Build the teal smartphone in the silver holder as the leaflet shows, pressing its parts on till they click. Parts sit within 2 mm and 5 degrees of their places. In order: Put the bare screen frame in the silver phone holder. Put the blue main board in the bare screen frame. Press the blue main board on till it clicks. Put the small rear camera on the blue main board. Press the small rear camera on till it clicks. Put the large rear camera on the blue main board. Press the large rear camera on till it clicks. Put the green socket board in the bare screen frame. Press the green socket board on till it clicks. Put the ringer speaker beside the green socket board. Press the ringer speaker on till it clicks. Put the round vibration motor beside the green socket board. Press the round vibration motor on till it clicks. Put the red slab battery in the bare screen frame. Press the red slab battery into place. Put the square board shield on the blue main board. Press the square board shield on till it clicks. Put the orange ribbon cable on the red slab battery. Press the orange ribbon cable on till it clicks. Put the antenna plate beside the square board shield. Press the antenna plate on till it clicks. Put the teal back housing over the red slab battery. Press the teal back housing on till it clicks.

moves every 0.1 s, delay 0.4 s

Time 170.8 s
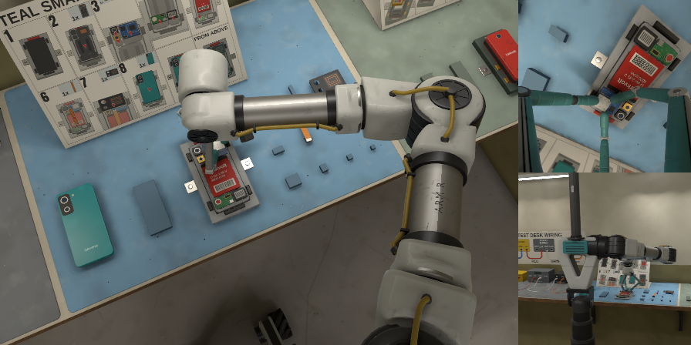C569 R478748359499600501410499456023t500483666i516508667m483509667e568666336

Rt500498500i502501500m499501500
hold
hold
hold
R500497499
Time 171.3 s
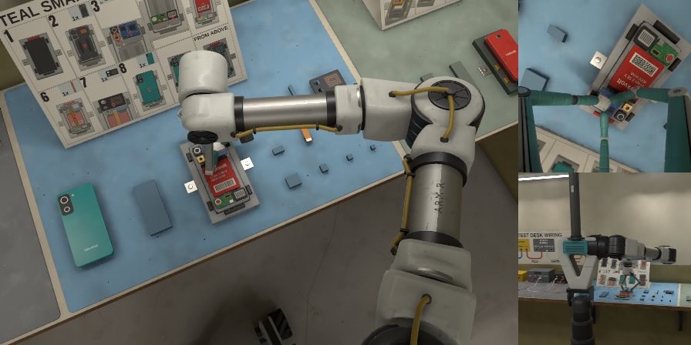C569 R478749359499600501410499456024t500482666i516508667m483509667e568667336

R500495499
R500493499i501501500
R500492499t500499500
Rt500499501
Rt500499501
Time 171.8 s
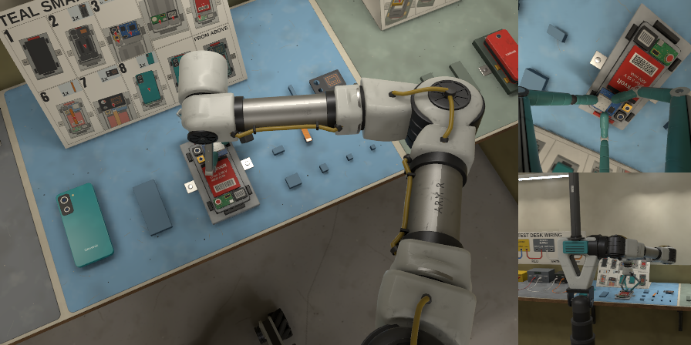C569 R478749359499600501410499456027t500481666i518509667m482510667e568667336

Rt500499501
R499498499
hold
hold
hold
hold
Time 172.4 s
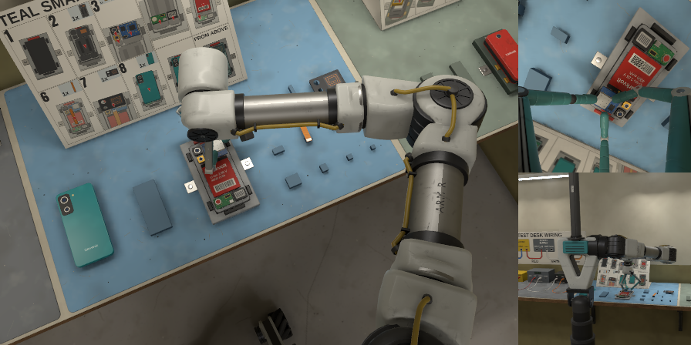C569 R478747359498600501410499456029t500479667i519510667m482510667e568666336

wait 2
R500499499t500505500i496498500m504498500
hold
R501500499500501499500t500505500i496498500m504498500
R501500500t500505500i496498500m504498500
R501500500499500499500t500505500i496498500m504498500
R501499500499500499500t500505500i496498500m504498500
R501499499t500505500i496498500m504498500
R501499499t500505500i496498500m504498500
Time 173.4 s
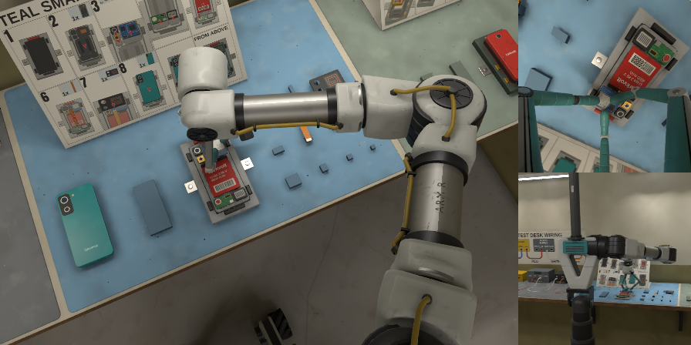C569 R478747359499600501410499456019t500485667i514508667m486508667e568666336

R500502499t500505500i496498500m504498500
R500504499t500505500i496498500m504498500
R500507499i496498500m504497500
R500508499i496497500m504497500
R500509498t500503498i497498498m503497498
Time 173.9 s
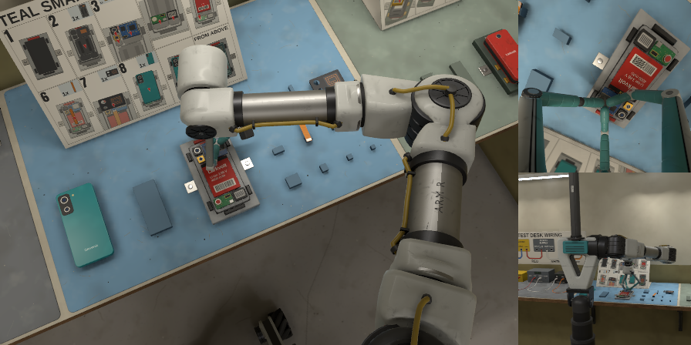C569 R479747359500600500410500456004t500493667i508505667m493505667e567666336

R500511498t500512492i486492490m514491490
R500513498t500521484i475485479m525485479
R499514498t500526479i469482473m531482473
R499512498m530482475
Ri471482477
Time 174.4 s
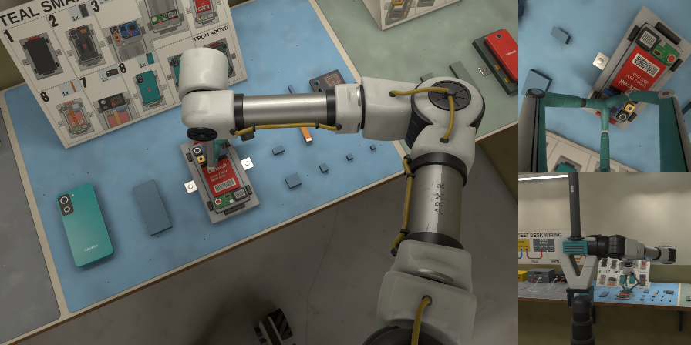C569 R479749360500600501410500456000t500496666i506504667m495504667e567666336

Rt500524482m529482477
hold
hold
R499506498
R500499498
R505486500t500516489i479487485m521487485
